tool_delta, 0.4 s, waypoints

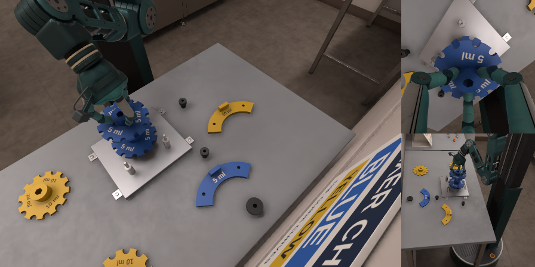R -212 423 319, 0 100 1, -79 -1 61, 36, tips 0 -26 151, 23 13 151, -23 13 151. Base. Camera 575, -3 85 53, 100 3 0

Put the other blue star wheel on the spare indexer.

R500499506500501500486t500529485i465480476m536480475 B500500500
